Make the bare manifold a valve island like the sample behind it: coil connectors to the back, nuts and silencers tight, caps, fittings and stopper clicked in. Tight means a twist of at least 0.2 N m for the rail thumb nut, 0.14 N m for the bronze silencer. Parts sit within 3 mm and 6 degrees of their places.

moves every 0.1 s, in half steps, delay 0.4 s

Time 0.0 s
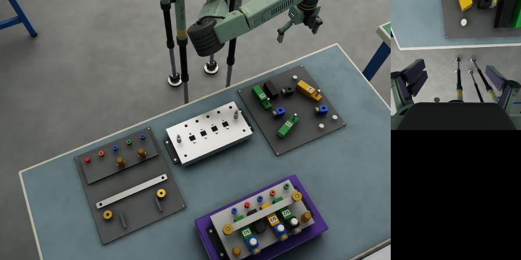C564 R582755466500600500408500462120e501718433

hold
B500499500
B502495500
B504489501
B505483502
B507478502
B508473502
B510469502
B511466503
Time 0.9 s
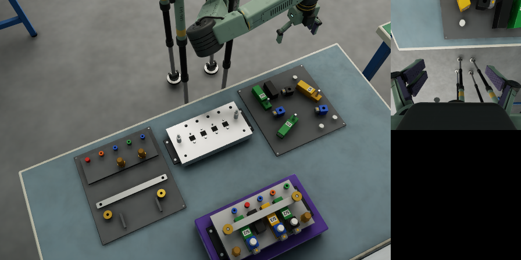C564 R580755465500600500408500461120e499717430

B512463503
B512460504
B513458504
B513458504
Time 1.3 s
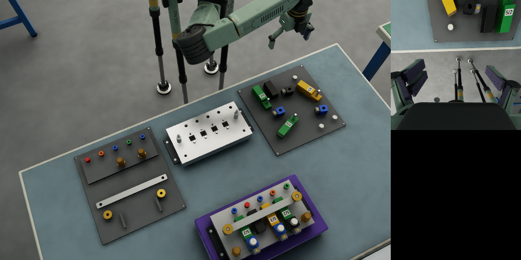C564 R570755456500600500408500461120e489717422

B514457503
B514458503
B513458503
B512460504
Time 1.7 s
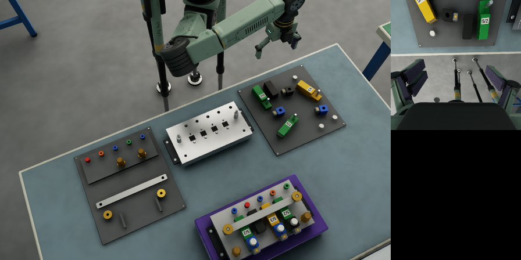C564 R558755446500600500408500460120e477718410

B512463503
B511466503
B510470503
B508474502
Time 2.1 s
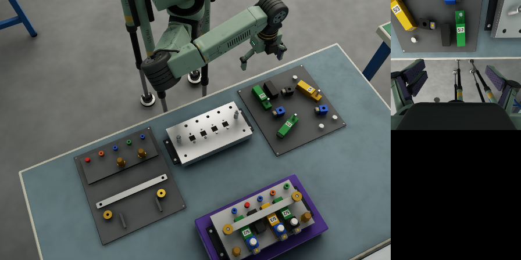C564 R545755435500600500409500459120e464718398

B506480501
B505484501
B503490501
B501495501
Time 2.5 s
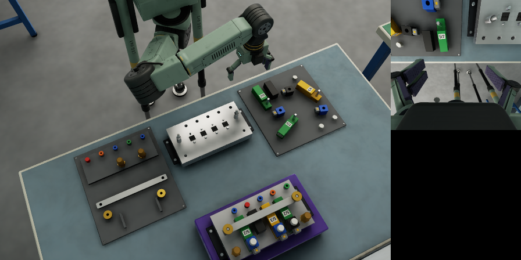C564 R534755425500600500409500458120e455718388

hold
hold
hold
hold
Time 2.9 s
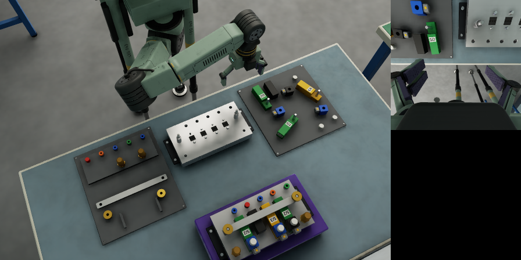C564 R531755422500600500409500458120e451718385

R489492488500512500460
R475484475500528500460
R456478455500550500460
R440476438500568500460
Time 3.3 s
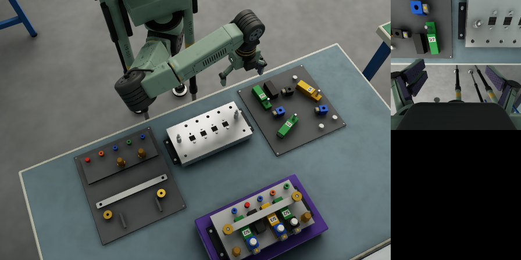C564 R531755422500600500409500458120e451718385

R426482425500582500460
R423488420500586500460e402486553
R426494423500584502460e413484556
R434498432500576502460
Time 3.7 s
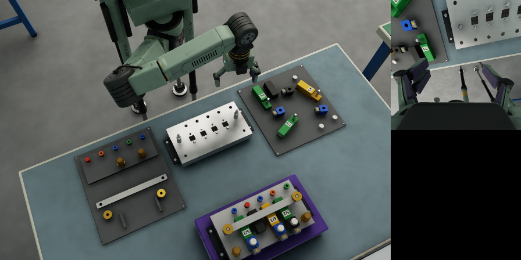C564 R522751413500600500400500491102e438716389

R450500448499558502460
R467500467498536500463
R486500485498516500500
hold
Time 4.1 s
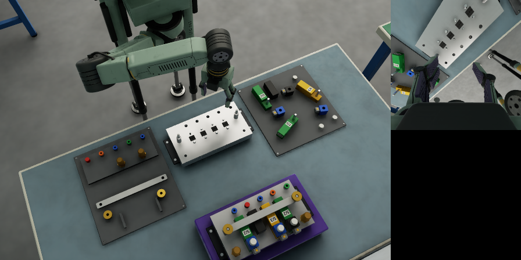C564 R506750397500600501414500550065e419714400

hold
R500500500500500500500
hold
hold
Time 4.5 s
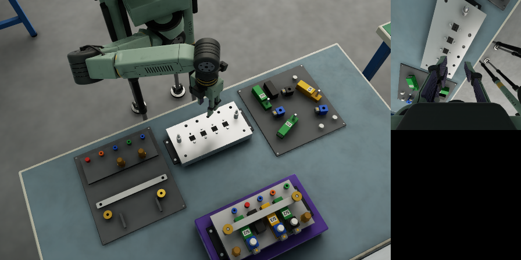C564 R502750392500600500424500564029e415713404

hold
R483490496
R458482489
R423484480
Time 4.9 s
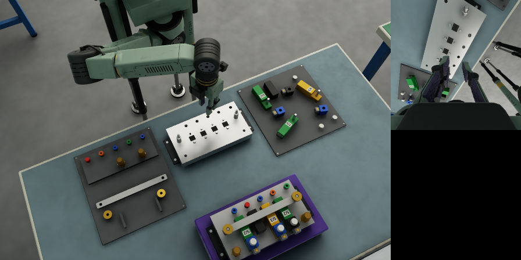C564 R502750392500600500424500565028e415713404

R397494473500500502500
R379506469e420526571
R375516468e423514589
R378522470e430508595
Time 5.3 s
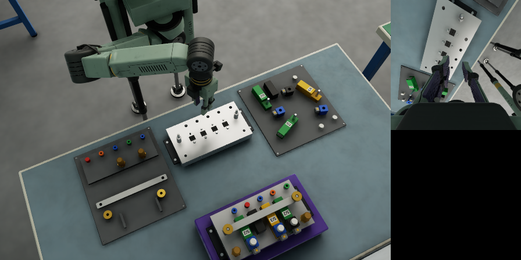C564 R493747390500600500424500564028e409716407

R379532469e441502598
R384542470e451514586
R386554472e460514582
R399570475e466526566
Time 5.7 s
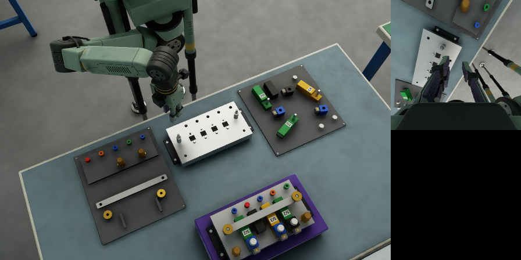C564 R467750383500600500424500565028e393721424

R416580477e470542544
R447576484e480534527
R473562492e492502527
R491538498e498490519
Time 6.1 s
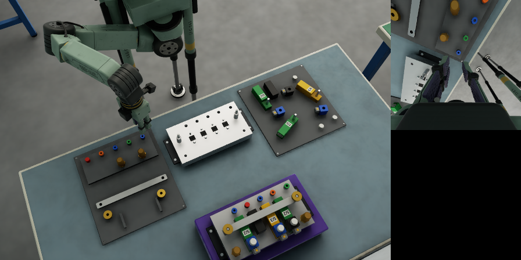C564 R443761378500600501424500565028e384725441

R500516500e500492508
R502506500e499500502
hold
R500500500
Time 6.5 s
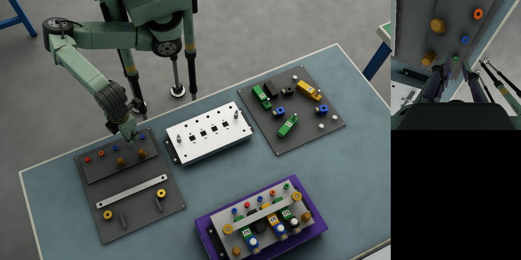C564 R436774376500600500424499565028e381728446

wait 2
R502510500
R502518500500500498500
R502520500
R500516500
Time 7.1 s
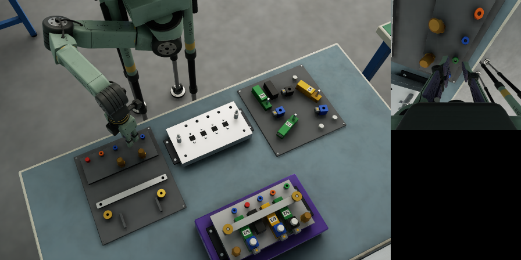C564 R436775376500600500424500565028e381728446

R500512500
R500506500
R500502500
R500500500500500500472
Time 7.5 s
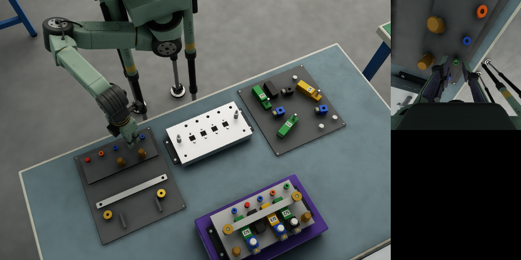C564 R436778376500600500424500564028e381730446

hold
R500500500
hold
hold
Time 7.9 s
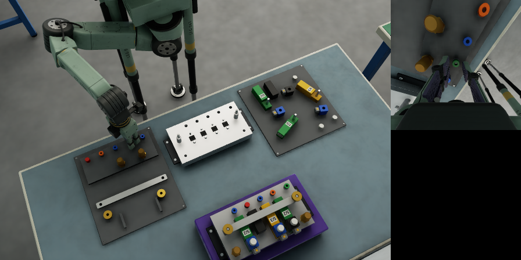C564 R436780376500600500424500565028e381730446

hold
hold
hold
R500490500
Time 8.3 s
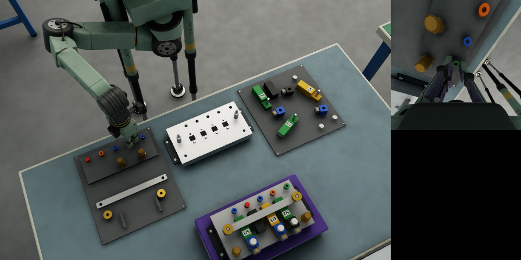C564 R436779376500600500424500565014e381730446

R500476500
R500462500
R504456501
R525454508
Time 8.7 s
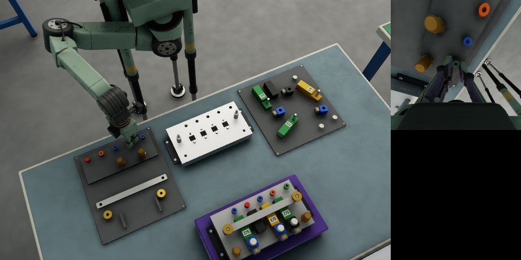C564 R436779376500600500424500565014e381730446

R550460519
R582470532e521462476
R606484540e526464463
R618492544e528488436
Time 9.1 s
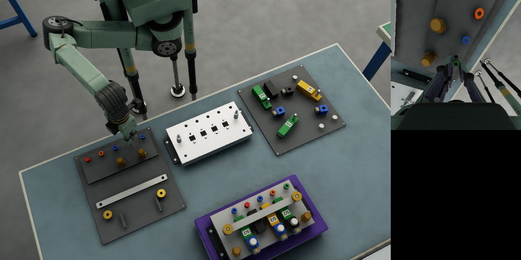C564 R438770376501600500424501565014e382726446

R619498543e534490426
R619500543e541496414
R622500547e555490411
R624500544e567496402
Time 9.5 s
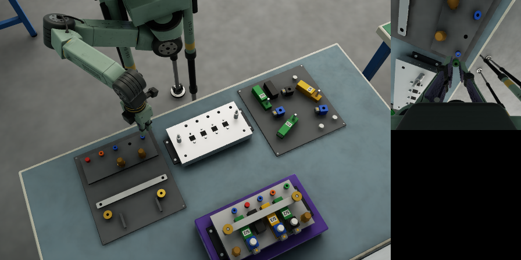C564 R459765384499600500424500565014e387719437

R624502544e578494399
R621502543e592502395
R622500545e608512394
R622502545e619514403
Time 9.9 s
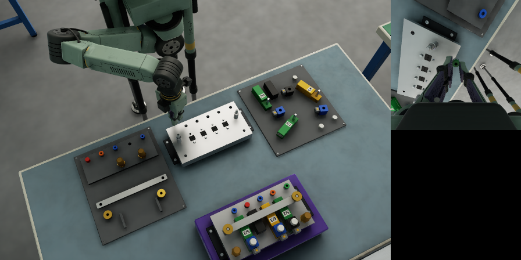C564 R485765394499600500424500564014e399717418

R613506543e621512421
R589512534e595504448
R559518521
R529518509
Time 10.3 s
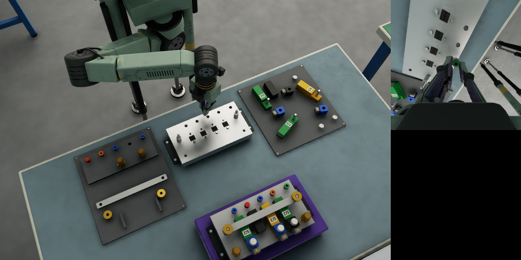C564 R507765402500600500424500564014e421717397

R511512502
R502506500
hold
hold
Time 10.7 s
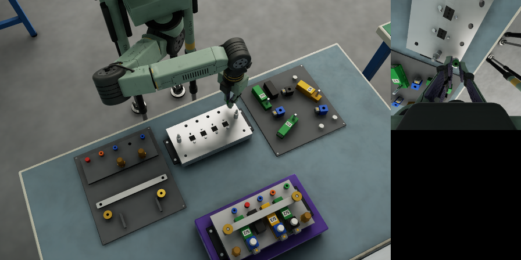C564 R524769408500600500424500564014e436717389

hold
hold
hold
hold
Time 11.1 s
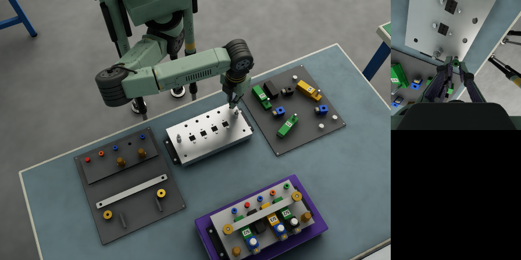C564 R524769408500600500424500565014e436718389

R498504500
R498508500
R500510500
R500510500500500502500
R500512500
R500514500
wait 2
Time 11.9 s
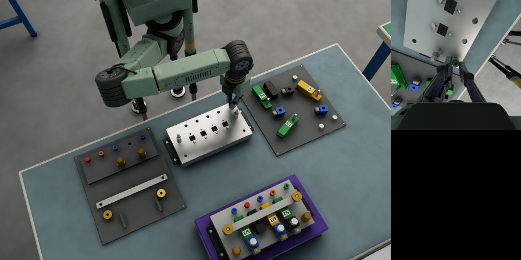C564 R524771408500600500424500565014e436718389

hold
hold
R500510498
R500518498
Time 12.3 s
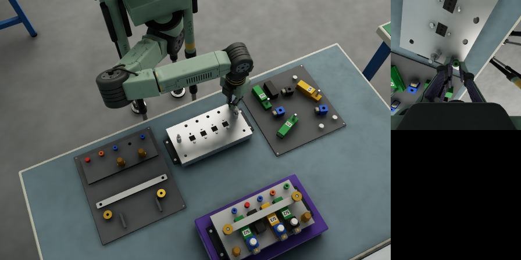C564 R524773408500600500424500565014e437719388

R500522498
R500524500500500500500
R498522499
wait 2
R500514498
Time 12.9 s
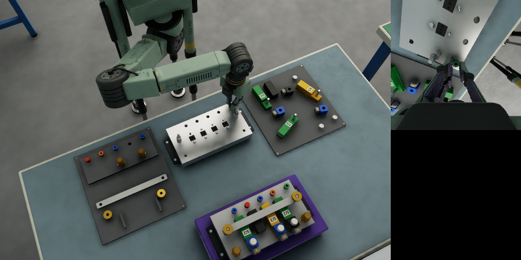C564 R524774408500600499424501565014e437719388

R500504500
R500500500
R500496500
hold
hold
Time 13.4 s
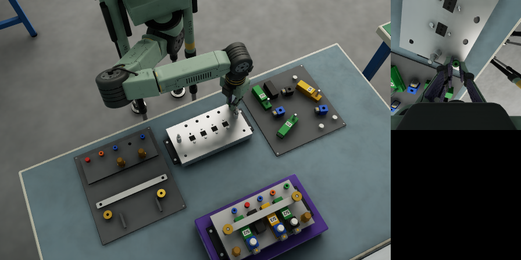C564 R524774408500600500424500565014e437719388

hold
R500496500500500500510
R500496500500500500509
hold
hold
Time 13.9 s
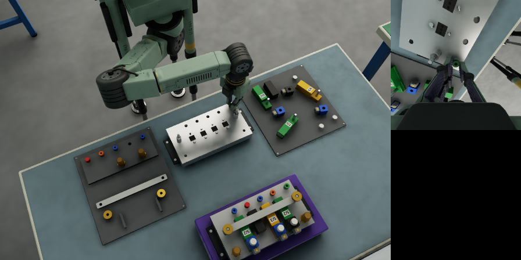C564 R524774408500600500424500565014e436719388

hold
hold
R500486500
R496472499500500500505
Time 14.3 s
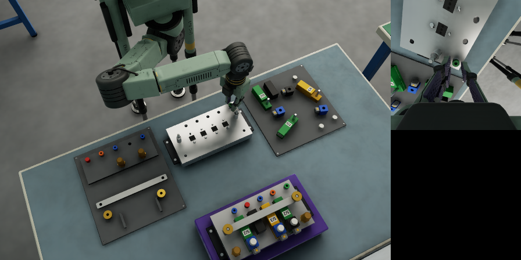C564 R524773408500600500424500565023e436719388

R477470491
R452476481500502500500
R420486468
R394492460500504502500
R382498454500504502500
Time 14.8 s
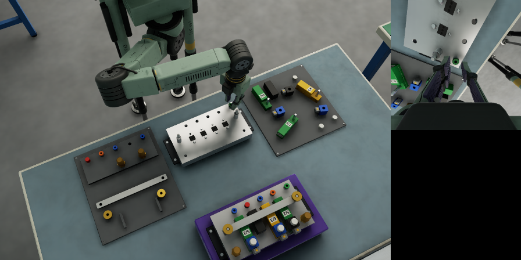C564 R521768407500600500424500565028e434718390

R380500453500504502500e388528574
R380500453500504500500e394514591
R378500453500504502500e406496605
R379500451500504502500e421492606
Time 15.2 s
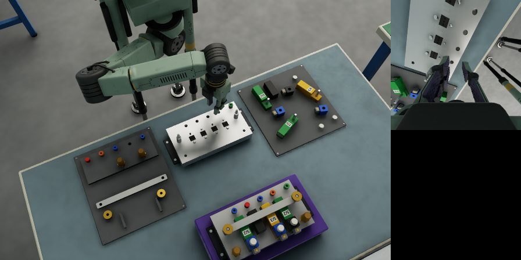C564 R502766400500600500425500566028e414726398

R379500451500504502500e435492604
R380500453499504502500e448498593
R382500452499504502500e462494583
R379500451499504502500e470500571
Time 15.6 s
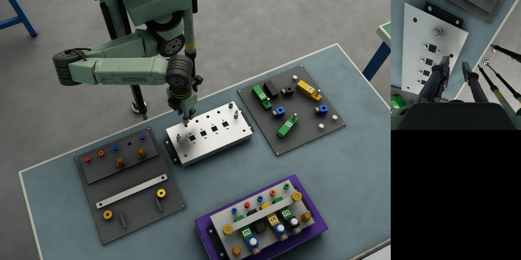C564 R473766388501600501428500569028e394727419

R379500451500504502500e479488567
R377502451500504502500e485492555
R380504453499504502500e487506538
R383514452498504500500e487520524
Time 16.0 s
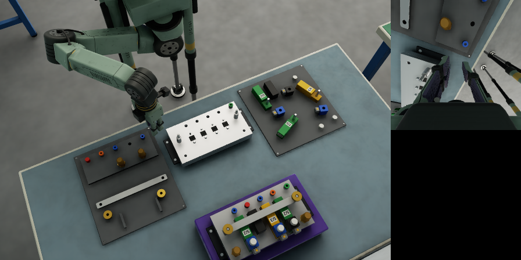C564 R451766380500600500429500571028e384727437

R390524455499504502500e495496524
R418532466499504502500e500490516
R450534479e498502509
R477528489e496512501
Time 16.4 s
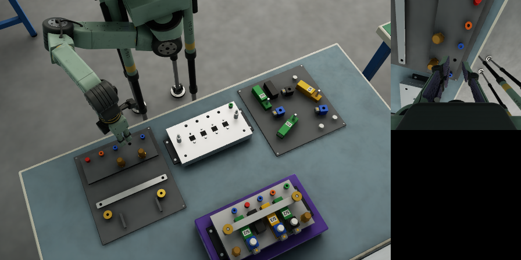C564 R426767370501600500431500573028e381729446

R493516496
hold
hold
hold
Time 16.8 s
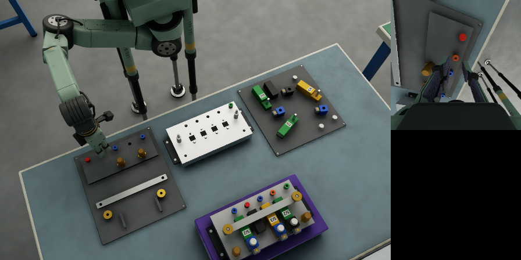C564 R413774365500600500433500574028e381729448

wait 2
R502510500
R504520499
R504522499
R502516500
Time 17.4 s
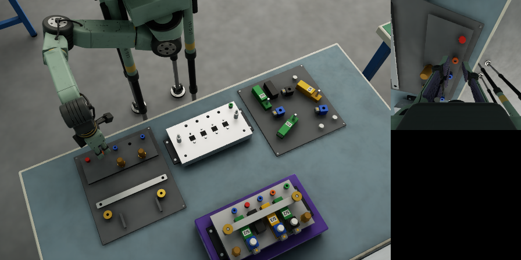C564 R413775365500600500433500574028e381729448

R500512500
R500508500
hold
hold
